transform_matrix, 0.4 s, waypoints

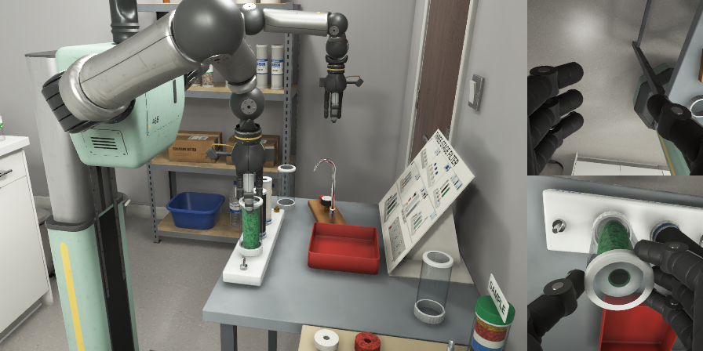R 361 -62 1024, 0 6 -100, -20 98 6, 49, tips 0 -31 144, 23 23 145, 0 36 147, -23 29 146. L 523 549 1103, 1 -1 -100, 11 -99 1, 52, tips 0 36 145, 23 -33 147, 0 -34 146, -23 -34 146. Base. Camera 572 -973 1429, -18 92 -34, 98 19 0
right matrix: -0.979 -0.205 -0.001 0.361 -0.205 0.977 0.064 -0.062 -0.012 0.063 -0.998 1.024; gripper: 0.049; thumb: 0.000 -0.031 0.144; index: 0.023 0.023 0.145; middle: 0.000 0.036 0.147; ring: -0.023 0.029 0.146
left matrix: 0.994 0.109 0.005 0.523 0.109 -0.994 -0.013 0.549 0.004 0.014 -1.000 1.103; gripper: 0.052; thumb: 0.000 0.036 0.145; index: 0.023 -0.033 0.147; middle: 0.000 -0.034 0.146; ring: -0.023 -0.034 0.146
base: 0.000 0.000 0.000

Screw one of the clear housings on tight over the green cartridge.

right matrix: -0.776 0.629 0.049 0.359 0.631 0.775 0.039 -0.060 -0.014 0.061 -0.998 1.023; gripper: 0.034; thumb: 0.000 -0.006 0.136; index: 0.023 0.017 0.143; middle: 0.000 0.013 0.142; ring: -0.023 0.014 0.143
left matrix: 0.994 0.109 0.005 0.523 0.109 -0.994 -0.013 0.548 0.004 0.014 -1.000 1.103; index: 0.023 -0.034 0.147; ring: -0.023 -0.033 0.147
base: 0.000 0.000 -0.001
